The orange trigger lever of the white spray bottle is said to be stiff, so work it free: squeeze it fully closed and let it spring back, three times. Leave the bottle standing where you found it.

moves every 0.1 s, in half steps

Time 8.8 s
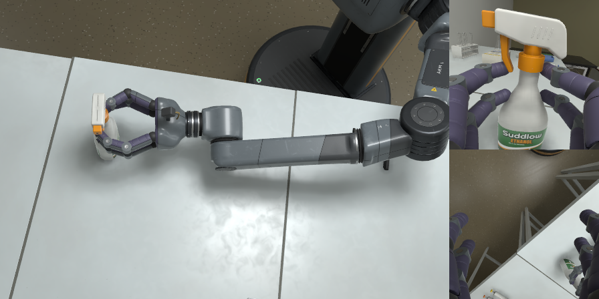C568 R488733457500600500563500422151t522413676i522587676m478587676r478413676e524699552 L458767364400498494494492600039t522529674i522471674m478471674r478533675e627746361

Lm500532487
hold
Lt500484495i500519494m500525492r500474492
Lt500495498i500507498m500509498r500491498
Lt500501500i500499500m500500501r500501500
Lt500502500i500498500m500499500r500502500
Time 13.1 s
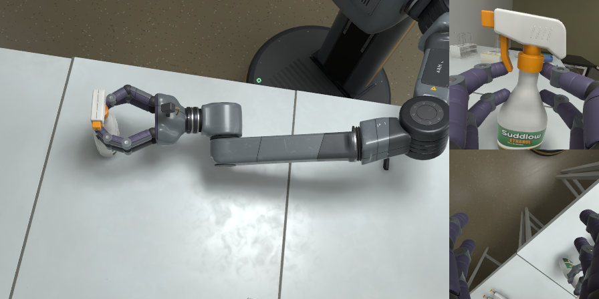C568 R488733457500600500563500422151t522413676i522587676m478587676r478413676e524699552 L458767366400498494494492600039t522529674i522471674m478471675r478532675e627745361

Lt500484495i500519494m500527490r500474492
Lt500494499i500507499m500509498r500491498
Lt500501500i500499500m500499500r500501500
Lt500502500i500498500m500498500r500502500
Lt500502499i500500499m500497500r500502500
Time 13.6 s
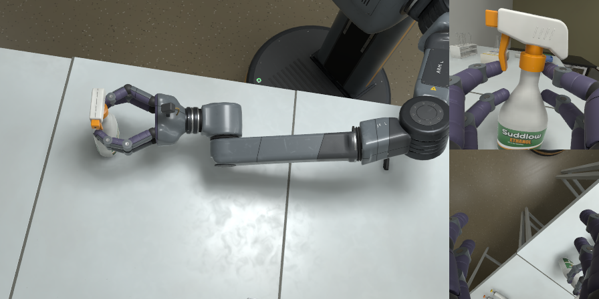C568 R488733457500600500563500422151t522413676i522587676m478587676r478413676e524699552 L458767366400498494494492600052t522533675i522462675m478469675r478536675e627745361

Lt500502499i500503499m500496500r500502500
Lt500512500i500494499m500486500r500511500
Lt500516501i500490500m500485501r500516500
Lt500516501i500489500r500515500
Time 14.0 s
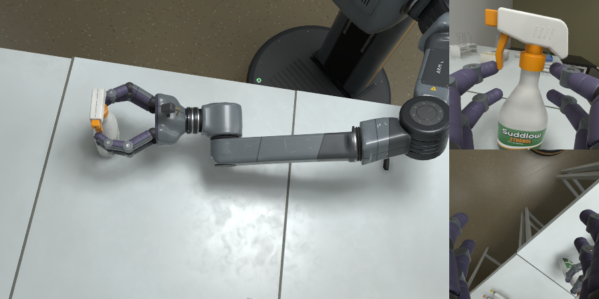C568 R488733457500600500563500422151t522413676i522587676m478587676r478413676e524699552 L458767366400498494494492600074t522547675i522453675m478456676r478548675e627745361

Lt500506501i500491501r500505501
L502498502t500502500i500494500m500494500r500501500
L512500501t500503500i500495500m500492500r500502500
L526500501i500497500
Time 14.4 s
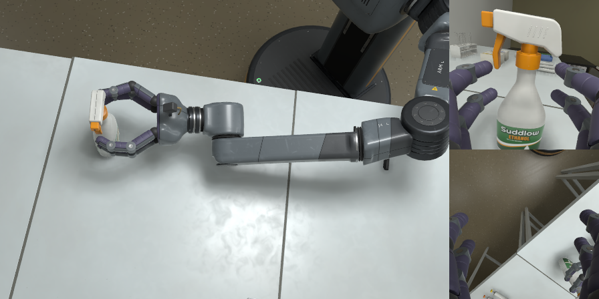C568 R488733457500600500563500422151t522413676i522587676m478587676r478413676e524699552 L459767367400498494494492600087t522553676i522446676m478448676r478552676e628745361

L544500502i500499500m500496500r500503500
L562500503
L576500504
L580500504
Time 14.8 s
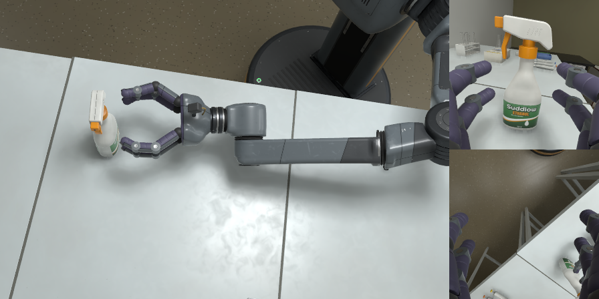C568 R488733457500600500563500422151t522413676i522587676m478587676r478413676e524699552 L474767367400498494494492599090t522554676i522445676m478446676r478554676e639743358

L568500505e566494489
L550500504e548494494
L526500503
hold
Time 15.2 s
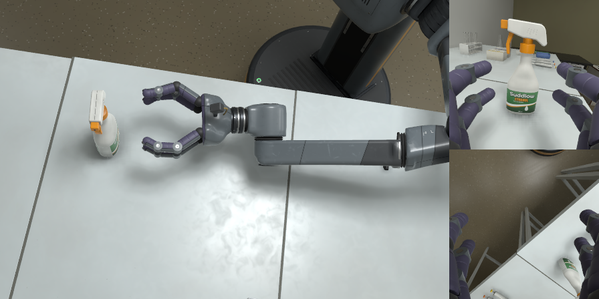C568 R488733457500600500563500422151t522413676i522587676m478587676r478413676e524699552 L483767368400498494494492600090t522554676i522445676m478446676r478554676e650742356

hold
hold
hold
hold
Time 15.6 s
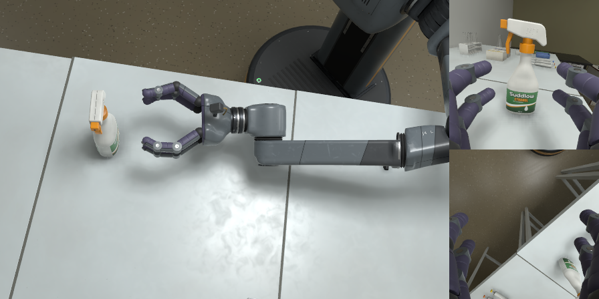C568 R488733457500600500563500422151t522413676i522587676m478587676r478413676e524699552 L483767368400498494494492600090t522554676i522445676m478446676r478554676e650742356

hold
hold
hold
hold
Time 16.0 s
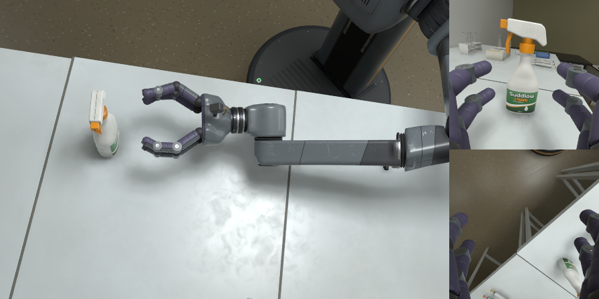C568 R488733457500600500563500422151t522413676i522587676m478587676r478413676e524699552 L482767368400498494494492600090t522554676i522445676m478446676r478554676e650742356

done
